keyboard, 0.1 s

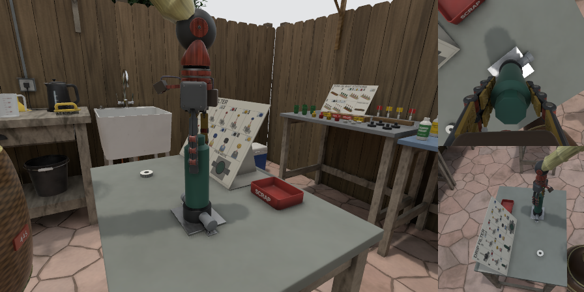R -50 183 520, -1 100 0, -8 0 -100, 57. Base. Camera 338, 1 27 96, 100 -2 0

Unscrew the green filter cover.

> q12 x9
